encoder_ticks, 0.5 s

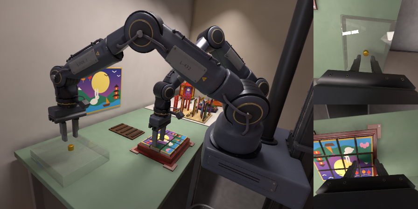R joints -52 68 1 85 -19 45 64, 342 192 70, 0 0 -100, -7 100 0, 53. L joints 22 52 -5 59 -16 62 -15, 570 454 103, 0 0 -100, -6 100 0, 29. Torso joints 542. Base. Camera 27 704 404, 53 -80 -27, -81 -58 10
1462,2824,2062,3010,1830,2558,2777,53,2302,2635,1996,2719,1862,2748,1882,29,542,0,0,2048

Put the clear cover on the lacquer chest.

1508,2657,2055,3155,1826,2570,2728,54,2302,2635,1996,2721,1861,2747,1883,29,542,0,0,2048
